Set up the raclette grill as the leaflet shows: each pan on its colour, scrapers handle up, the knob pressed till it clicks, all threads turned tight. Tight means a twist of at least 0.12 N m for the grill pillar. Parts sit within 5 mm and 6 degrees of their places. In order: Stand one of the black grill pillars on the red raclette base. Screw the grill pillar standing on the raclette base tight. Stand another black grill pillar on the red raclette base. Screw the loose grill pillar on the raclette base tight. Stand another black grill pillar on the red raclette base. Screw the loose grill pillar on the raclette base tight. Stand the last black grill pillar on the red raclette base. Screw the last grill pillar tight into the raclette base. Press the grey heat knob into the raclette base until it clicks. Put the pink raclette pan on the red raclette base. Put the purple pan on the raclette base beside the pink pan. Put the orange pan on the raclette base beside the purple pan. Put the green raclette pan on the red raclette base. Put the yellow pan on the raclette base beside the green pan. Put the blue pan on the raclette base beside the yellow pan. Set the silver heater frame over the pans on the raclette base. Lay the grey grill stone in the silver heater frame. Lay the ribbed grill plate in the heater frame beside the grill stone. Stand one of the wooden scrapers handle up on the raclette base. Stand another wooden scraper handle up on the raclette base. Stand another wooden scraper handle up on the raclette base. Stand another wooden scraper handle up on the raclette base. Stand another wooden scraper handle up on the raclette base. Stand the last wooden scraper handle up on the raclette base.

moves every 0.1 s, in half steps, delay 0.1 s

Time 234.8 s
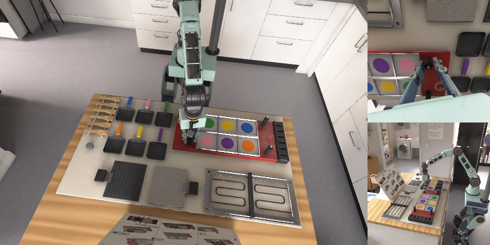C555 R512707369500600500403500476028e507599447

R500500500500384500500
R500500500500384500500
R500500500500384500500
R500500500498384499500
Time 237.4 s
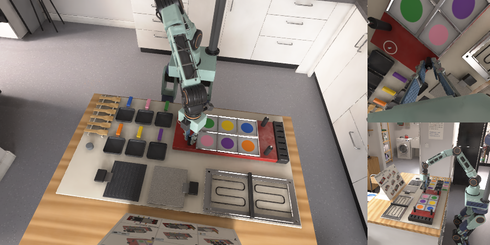C555 R512707368500600500566500425020e491603446

R499502502502616501500
R499502502502616501500
R499502502502618501500
R499502502504616501500
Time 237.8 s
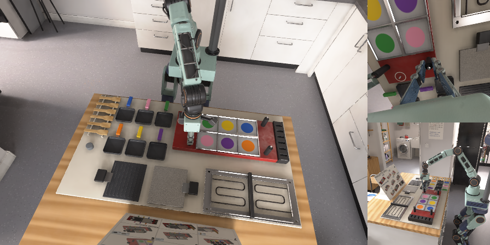C555 R512707368501600499483500401020e498600448

R499502502504616501500
R499502502504618501500
R499502502503616499500
R499502502503616499500
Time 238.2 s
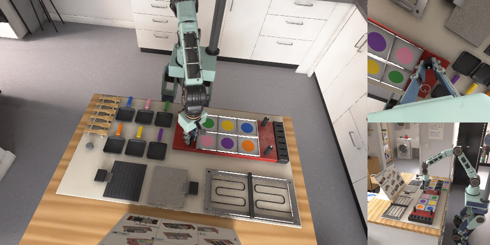C555 R512707368500600499419500442020e505599448

R499502502503614499500
R499502502502616501500
R499504502502618501500
R501504503502618501500
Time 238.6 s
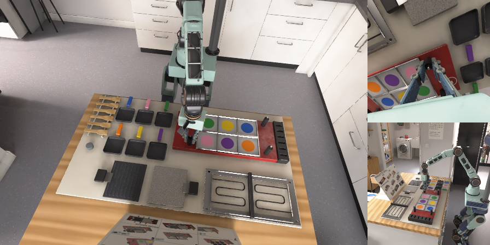C555 R512707368500600500407500537020e511599448

R501504503502616501500
R501504503502616501500
R501504503503616499500
R501504503503616499500
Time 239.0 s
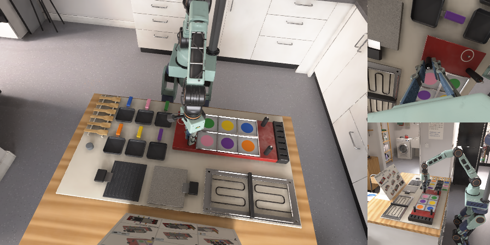C555 R512707368500600500471500596020e517599448

R501504503502616501500
R502504501502616501500e522504497
R502504501502616501500
R500504500502618501500
